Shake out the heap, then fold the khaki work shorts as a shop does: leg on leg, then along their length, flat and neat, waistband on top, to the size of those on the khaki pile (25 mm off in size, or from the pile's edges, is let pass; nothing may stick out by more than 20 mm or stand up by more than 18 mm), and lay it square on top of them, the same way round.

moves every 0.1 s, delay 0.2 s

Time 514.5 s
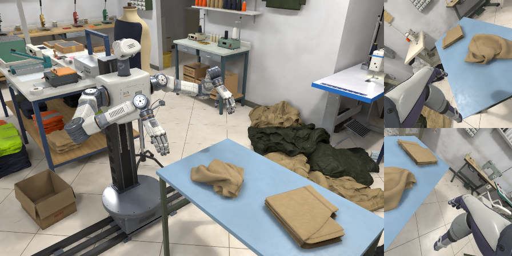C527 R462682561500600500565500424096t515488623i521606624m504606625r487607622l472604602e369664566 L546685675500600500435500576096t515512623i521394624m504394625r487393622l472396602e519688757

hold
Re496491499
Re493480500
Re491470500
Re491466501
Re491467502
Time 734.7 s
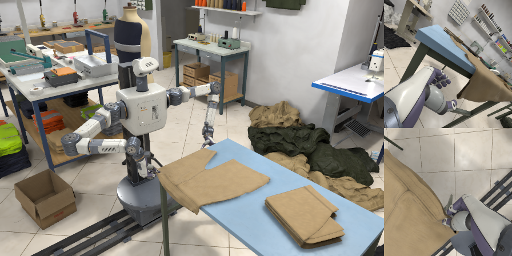C527 R453745595567556548471580448000t516541626i523553627m504549625r487547622l472549610e345700595 L522770691445526421418500557045t515483624i521424625m504424625r487423621l473421609e539694789

L500500500499500500500
hold
hold
L499502497500501500500
L498504493
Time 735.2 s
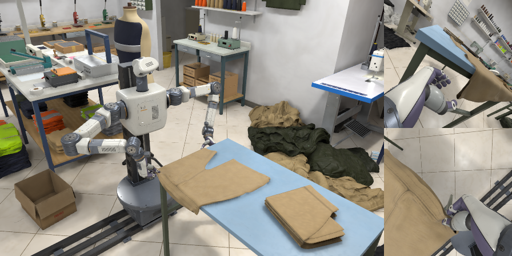C527 R453745595567556548471580448000t516541626i523553627m504549625r487547622l472549610e345700595 L522770691445526420418500557045t515483624i521424625m504424625r487423621l473421609e539694788

L497506489499502501500
L496507486498503502500e514507476
L495510482498504502500e515511472
L494512478498504502500e514516470
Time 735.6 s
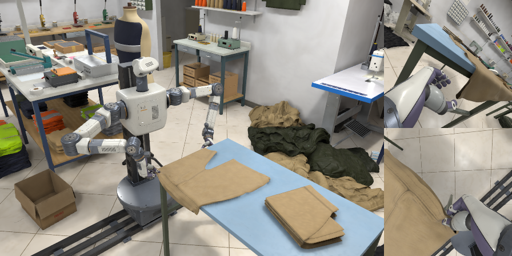C527 R453745595567556548471580448000t516541626i523553627m504549625r487547622l472549610e345700595 L522771688443525421419500558045t515483624i521424625m504424625r487423621l473421609e542695784

L493512476497504502500e512518472
L493512476497505502500e510519472
L493512476497505502500e507520476
L493512477497505502500e505520478
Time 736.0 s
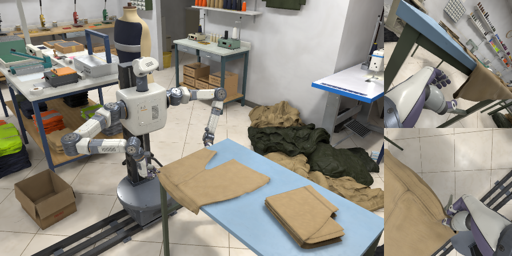C527 R453745595567556548471580448000t516541626i523553627m504549625r487547622l472549610e345700595 L519775680438520424422500563045t515483624i521424625m504424625r487423621l473421609e547700774

L494512479498504502500e503519481
L495510482498503502500e501517486
L496507486499502502500e500513490
L497505491499502501500e499510495
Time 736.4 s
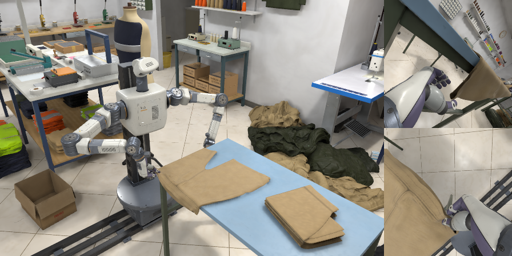C527 R453745595567556548471580448000t516541626i523553627m504549625r487547622l472549610e345700595 L517779672434516427426500567045t515483624i521424625m504424625r487423621l473421609e549708765

L499503495
hold
hold
hold
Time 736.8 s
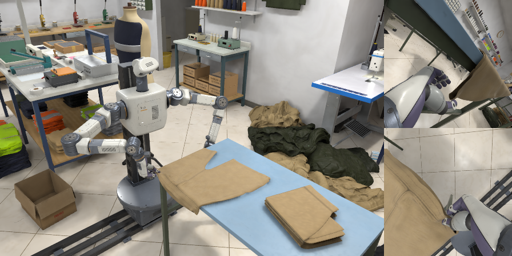C527 R453745595567556548471580448000t516541626i523553627m504549625r487547622l472549610e345700595 L515781668431514429428500569045t515483624i521424625m504424625r487423621l473421609e549712762

L499500499
L497500497
L495500494499501501500
L493500493
L492500491499502501500
L490500489499502501500
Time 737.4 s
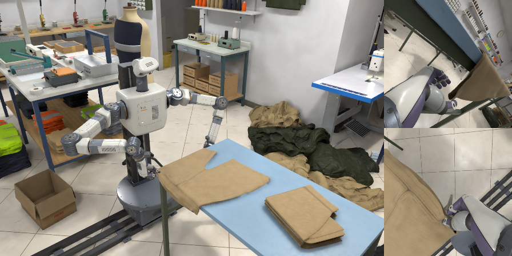C527 R453745595567556548471580448000t516541626i523553627m504549625r487547622l472549610e345700595 L514781667431514429428500569045t515483624i521424625m504424625r487423621l473421609e549713761

L489500488499502502500
L490500488499502502500
L491500489
L492501491499501501500
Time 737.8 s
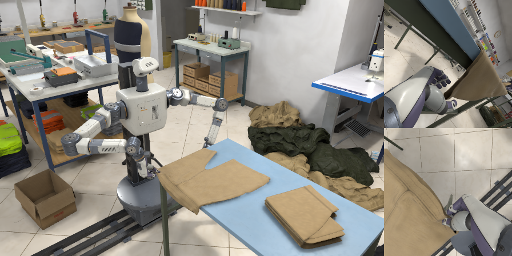C527 R453745595567556548471580448000t516541626i523553627m504549625r487547622l472549610e345700595 L511781663429511430430500571045t515483624i521424625m504424625r487423621l473421609e550715758

L494501494499501501500
L495501495
hold
hold
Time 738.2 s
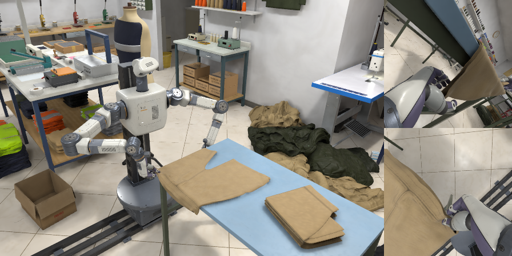C527 R453745595567556548471580448000t516541626i523553627m504549625r487547622l472549610e345700595 L508781660428509431431500572045t515483624i521424625m504424625r487423621l473421609e550717755

hold
Lt500495500i500504500m500505500r500505500l500506500
hold
Li500504500m500505500l500506500
Lt500496500i500504500m500505500r500504500l500505500
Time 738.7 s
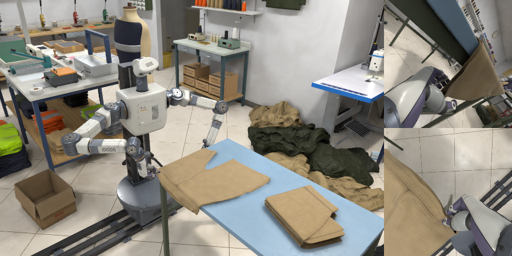C527 R453745595567556548471580448000t516541626i523553627m504549625r487547622l472549610e345700595 L507781659428509432431500573043t515482624i521424625m504424625r487424621l473422609e549718754

Li500504500m500505500r500504500l500505500
Lt500497500i500504500m500505500r500504500l500505500
Lt500497500i500504500m500505500r500504500l500505500
Lt500496500i500504500m500505500r500504500l499505500
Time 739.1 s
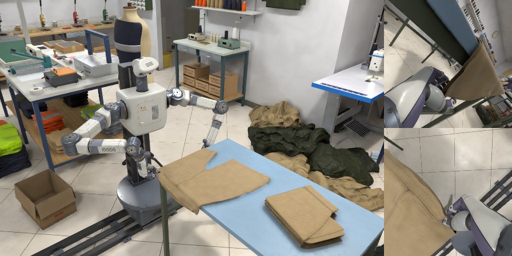C527 R453745595567556548471580448000t516541626i523553627m504549625r487547622l472549610e345700595 L507781659428509432431500573031t515477624i521430625m504431625r487430621l473430609e549718754

Lt500496500i500504500m500505500r500504500l500504500
Lt500496500i500504500m500505500r500504500l500504500
Lt500496500i500504500m500505500r500504500l500505500
Lt500496500i500504500m500505500r500504500
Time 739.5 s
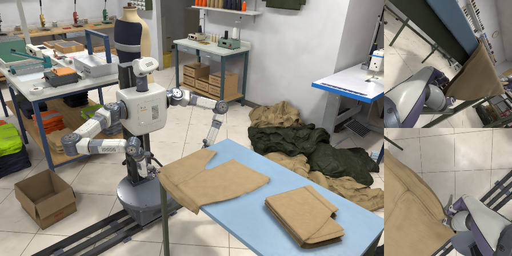C527 R453745595567556548471580448000t516541626i523553627m504549625r487547622l472549610e345700595 L507781659428509432431500573022t515473624i521435625m504438625r487435621l472436609e549718754

Lt500496500i500504500m500505500r500504500l500504500
Lt500496500i500504500m500505500r500504500l500505500
Lt499496500i500504500m500505500r500504500
Lt499496500i500504500m500505500r500504500l500505500
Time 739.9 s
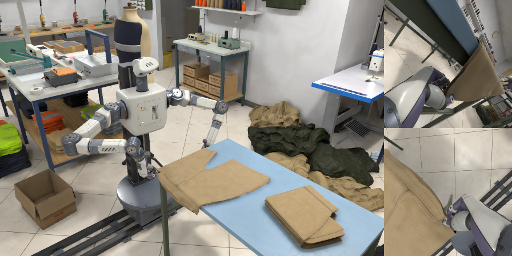C527 R453745595567556548471580448000t516541626i523553627m504549625r487547622l472549610e345700595 L507781659428509432431500573012t516469624i521440625m504444625r487440621l473441609e549718754

Lt500496500i500505500m500505500r500504500l500505500
Lt500495500i500505500m500505500r500504500l500505500
Lt500495500i500505500r500505500l500504500
Lt500494499i500506499r500505500
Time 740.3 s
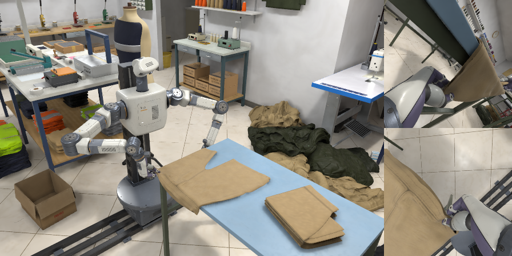C527 R453745595567556548471580448000t516541626i523553627m504549625r487547622l472549610e345700595 L507781659428509432431500573002t515464624i521445625m504450626r487444621l472447609e549718754

Lt500492500i500506499m500503499r500505500
Lt501490497m500504497r500504500l500501500
Lt503476491i499512495m501509495
Lt504464482i498520491m502512493
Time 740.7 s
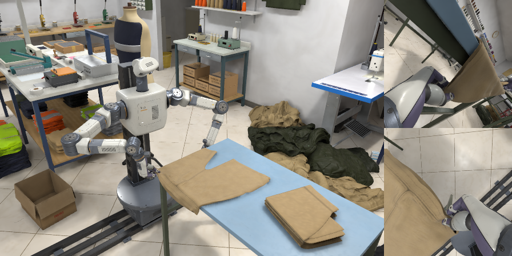C527 R453745595567556548471580448000t516541626i523553627m504549625r487547622l472549610e345700595 L507781659428509432431500573000t515464626i521448626m504450627r487450622l473451609e549718754

Lt504461480i497521490m502512494
hold
hold
hold
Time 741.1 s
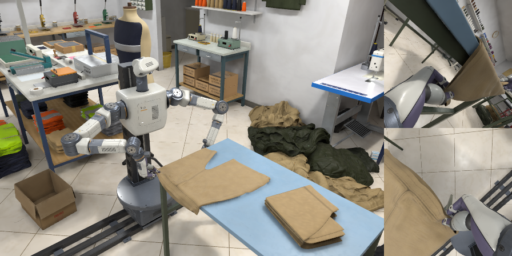C527 R453745595567556548471580448000t516541626i523553627m504549625r487547622l472549610e345700595 L507781659428509432431500573000t516461625i521448626m502454625r487453621l473451609e549718754

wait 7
L497496503499500501500
L495491507499500503500
L491484512499500505500
L489479515499499507500
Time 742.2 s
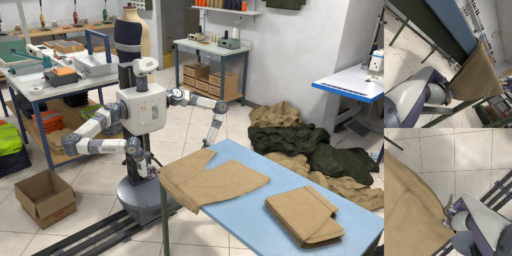C527 R453745595567556548471580448000t516541626i523553627m504549625r487547622l472549610e345700595 L506781660427508432431500573000t516460625i523447626m503455625r487453621l473451609e549718755

R500499500 L487472517498499510500
L488466517497499512500e499485518
R500497500503502502500 L492461513497499514500e499483517
R500496500505504503500 L496459508498498515500
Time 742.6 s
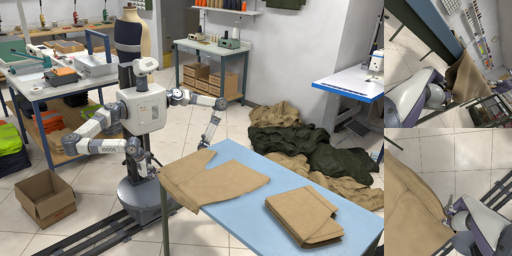C527 R453744595567556548471580448000t516541626i523553627m504549625r487547622l472549610e345700595 L502772665428499431431494572000t516460625i523447626m503455625r487453621l473451609e549714760

R501493499508507505500 L499458503498498517500
R501490499510508506500 L500457501498498518500
R502487498512509507500 L502456500499498519500
R502486498512509507500 L503458499499498518500
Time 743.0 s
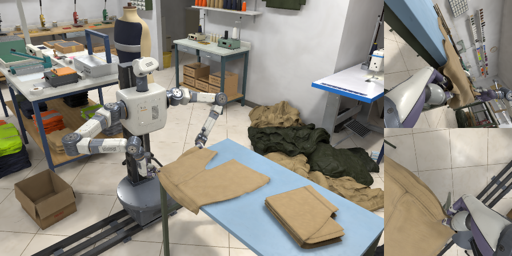C527 R453743595568556548466582454000t516541626i523553627m504549625r487547622l472549610e347699594 L501758668431485429431484571000t516460625i523447626m503455625r487453621l473451609e548708768

R502487497513510508500 L503460498498499516500
R502488497513510507500 L504463497496501514500
R504489496513510507500 L507465495495502512500
R505489496513510507500 L510467492494503511500
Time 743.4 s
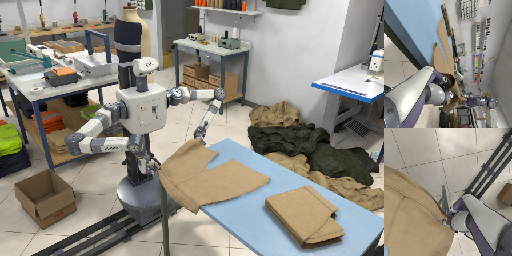C527 R453737594569554549452584475000t516541626i523553627m504549625r487547622l472549610e351698593 L502739668439467428436468570000t516460625i523447626m503455625r487453621l473451609e547702774

R506488495513511507500 L512468490494503511500
R506488494513511507500 L513470488494504510500
R506489494513511506500 L513471487494504510500
R506490494514511506500e512496497 L514473487494503511500
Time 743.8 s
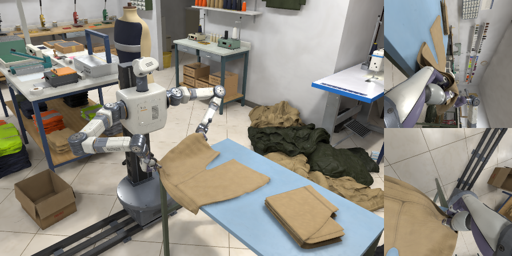C527 R455733592570552548442581496000t516541626i523553627m504549625r487547622l472549610e357696591 L506726665442452434444464574000t516460625i523447626m503455625r487453621l473451609e546699777

R506490493514511506500e512494497 L514475487495503511500
R506490493513511507500e513494497 L513477488497502511500
R507490493513511507500 L511479489499501510500
R507490493513512506500 L510479490501500510500
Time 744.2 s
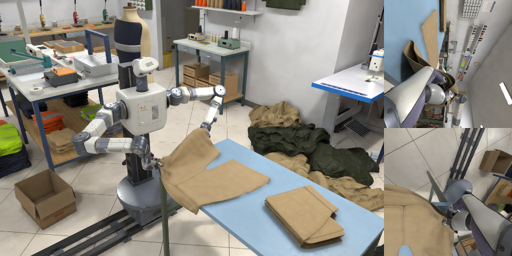C527 R458729589573550547437575519000t516541626i523553627m504549625r487547622l472549610e362695590 L511715660447440440452463580000t516460625i523447626m503455625r487453621l473451609e546698775

R507489493512512506500 L511480490502500509500
R506490493511511506500 L510482490502500509500
R505493495508508504500 L507488494
hold
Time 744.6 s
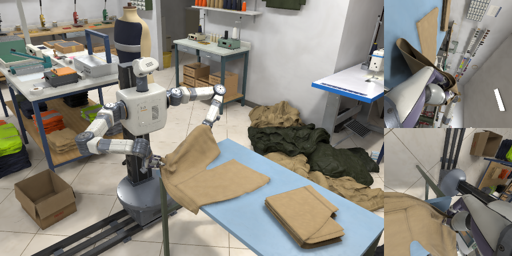C527 R460725587576549543435564541000t516541626i523553627m504549625r487547622l472549610e366694589 L516707656454435440458456579000t516460625i523447626m503455625r487453621l473451609e547697775

L501499500
L500500500500500500500
hold
hold
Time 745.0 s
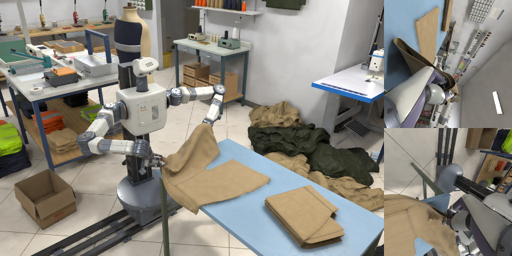C527 R461724585577549542436560547000t516541626i523553627m504549625r487547622l472549610e369694588 L517705655457433439459454579000t516460625i523447626m503455625r487453621l473451609e547697775

hold
hold
R503496497504504502500 L504493496501500504500
R506493494509509504500 L508487492502500507500
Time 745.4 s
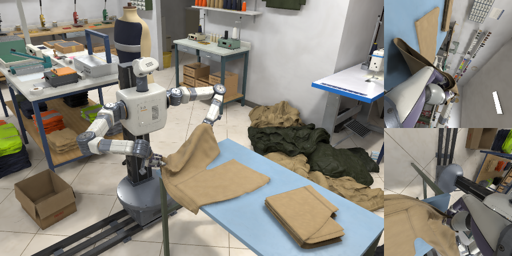C527 R461724585577549542436561547000t516541626i523553627m504549625r487547622l472549610e368694588 L517705655457433439459454579000t516460625i523447626m503455625r487453621l473451609e547697775

R508490492512512506500 L511483489502500509500
R509491491513513506500 L511484489502500509500
R509491491513512506500 L511485489502500510500
R509492491513512506500 L512486489502500510500e503495496
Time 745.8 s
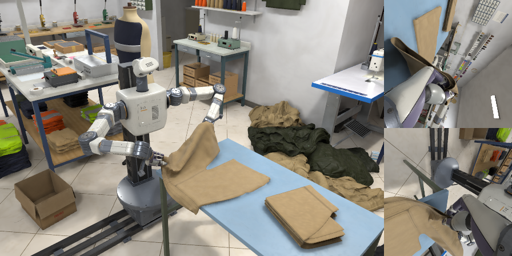C527 R464721583578548539439551560000t516541626i523553627m504549625r487547622l472549610e371693588 L520701652463431438464449578000t516460625i523447626m503455625r487453621l473451609e547696775

R508493490512512506500 L512487489502500510500e504494495
R509494490512513506500 L512488489502500509500
R508496491513513506500 L512491489503500509500
R509496491513513506500 L513492488503500510500
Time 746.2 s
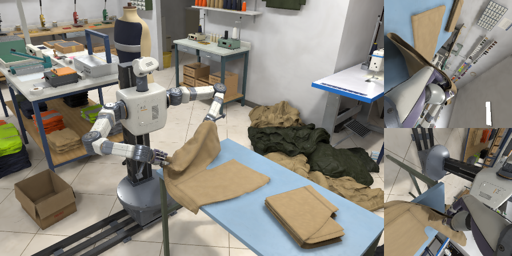C527 R467718579580549534446535577000t516541625i523553627m504549626r487547622l472549610e376693588 L525695648472429436471443577000t516460625i523447626m503455625r487453621l473451609e548694773

R508497491513512505500 L513493488503500510500
R508497491513512504500m501489494 L513493488503500510500
R508498491513512503500 L513493488504500510500
R508498491513513503500 L513493487504501510500
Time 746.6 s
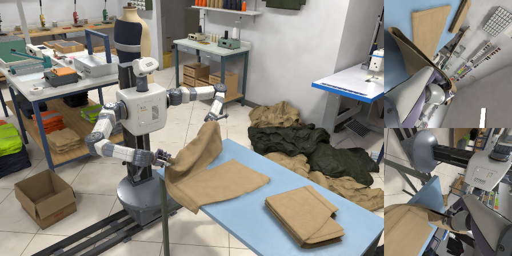C527 R470717576582550529458517589000t515541625i523553627m504549626r487547622l472549610e379694588 L530692643481428433478437574000t516460625i523447627m503455625r487453621l473451609e549694771

R508498491513513503500 L514494487504501510500
R508498491513513503500 L515494487504500510500
R508498491513512502500 L515495487504500509500
R508498491513513503500 L515495487504500509500
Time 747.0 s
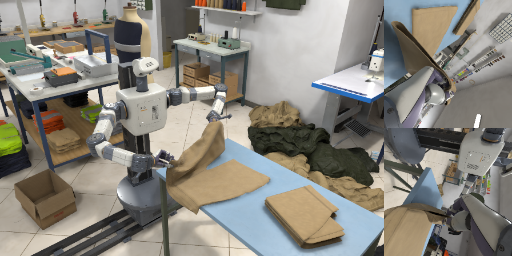C527 R474716572584549524473499596000t515541625i523553627m504549626r487547622l472549610e381696588 L536690638489430430488431571000t516460625i523447627m503455625r487453621l473451609e550693768

R508498491514513503500 L515496487504500510500
R508499491514512503500 L515496486504500510500
R508499490513512503500 L515496486504501510500
R509499490513512503500 L516497486504501510500
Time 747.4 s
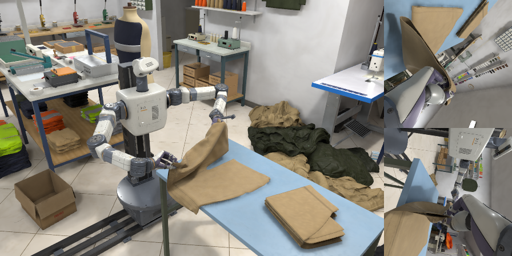C527 R477715569585548519487484598000t515541625i523553627m504549626r487547622l472549610e381698588 L541688634497432427496427568000t516459625i523447627m503455625r487453621l473451609e551692765

R508498492511512502500 L514498488503500509500
R506499493510510502500 L512498489503500507500
R504500495507507502500 L509499492502500505500
R503500496506505501500 L507499494502500504500
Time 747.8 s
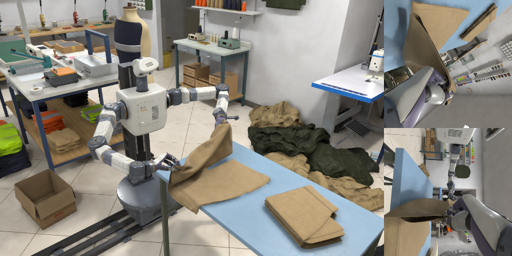C527 R480715565586549513505466594000t515541625i523553627m504550626r487547622l472549610e381700588 L548687628506436423507424564000t516459625i523447627m503455625r487453621l473451609e552691761

R502500498
hold
hold
L500500500
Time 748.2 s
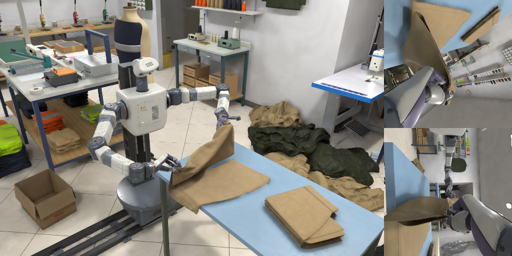C527 R481715563586549511511459591000t515541625i523553627m504550626r487547622l472549610e381701588 L550687625509438422510422562000t516459625i523447627m503455625r487453621l473451609e553690759

hold
hold
L500499500
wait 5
R502500498502502501500 L504501497501500501500
R503501496504504501500 L508503493503501502500
R505503493506506502500 L513505488505501504500
R506505491508507502500 L517507485506502505500
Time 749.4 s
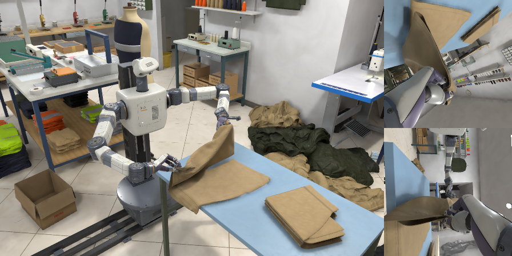C527 R481715563586550511512459591000t515541625i523553627m504550626r487547622l472549610e381701588 L551687625509439422511422562000t516459625i523447627m503455625r487453621l473451609e553689759

R508506489510509503500 L521508482508502507500
R509507487512511503500 L524511480510502508500
R510507487513512503500 L525512479511502508500
R509507487514513503500 L524514479511502508500e503491476
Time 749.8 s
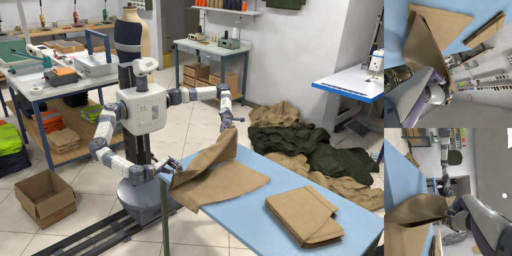C527 R483716560586551509519452586000t515541625i523553627m504550626r487547622l472549610e382703589 L556689621510444418516419557000t516459625i523447627m503455625r487453621l473451609e554687755

R509507487514513503500 L524515480511502508500e502494477
R508508488513513503500 L523516481511502508500
R507508489513512503500 L521516482511502508500
R506507490513512503500 L519515483510502509500
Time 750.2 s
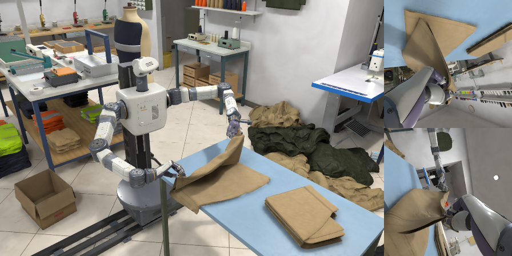C527 R487719556584553505534440572000t515541625i523553627m504550626r487547622l472549610e382705589 L565695612513457411526415545000t516459625i523447627m503455625r487453621l473451609e555683746

R506508491512511503500 L517516484509501511500
R506509491511510502500 L517518485507500514500e501511476
R506509491509509502500 L516520486506499516500
R506509492508509501500 L516522487505499517500
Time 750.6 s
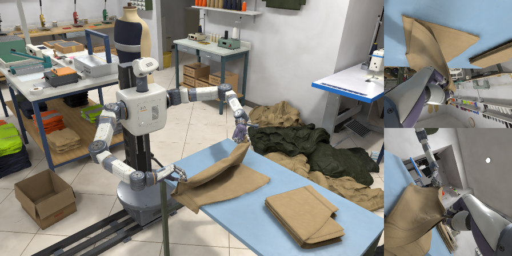C527 R490723551582557501548430552000t515541625i523553627m504550626r487547622l472549610e381708589 L573702605515473405539413531000t516459625i523447627m503455625r487453621l473451609e555682737

R505509493508509501500 L514522488504498517500e499518479
R505509493508508501500e497506502 L513522487504498517500e498520478
R504509493508508502500e498502500 L512524488505498518500e497521478
R504508494507508502500 L512524490505498518500e496521477
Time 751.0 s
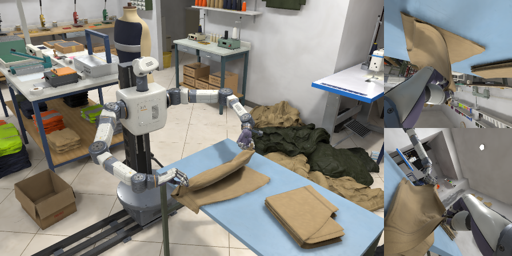C527 R492726548581559498555425538000t515541625i523553627m504550626r487547622l472549610e381709590 L580710600520483404557422526000t516459625i523447627m503455625r487453621l473451609e555688728

R503508495507508501500 L510523492504498516500e495520481
R502507496506506501500 L508520494503498513500
R501506497505505500500 L505515495502499510500
R501504498503504500500 L503511497502499507500
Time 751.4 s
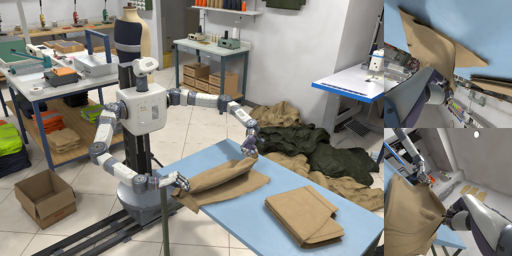C527 R494730545579561496560424524000t515541625i523553627m504550626r487548622l472549610e380710590 L584720596525494403573435523000t516459625i523446627m503455625r487453621l473451609e554696720

L502506498
hold
L500500500500500500500
hold
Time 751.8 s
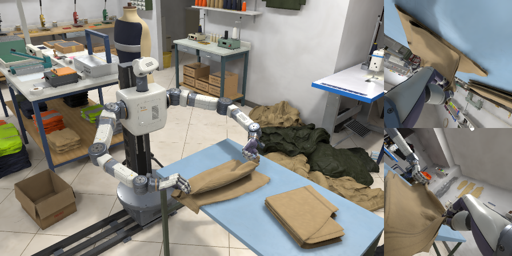C527 R494732544579561495561423518000t515541625i523553627m504550626r487548622l472549610e379712590 L586725594527499404579442522000t516459625i523446627m503455625r487453621l473451609e553699716

hold
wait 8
R500501499501501501500 L502502499501500501500
R501502498502502501500 L504505497
R502504496503503500500 L507508494502499502500
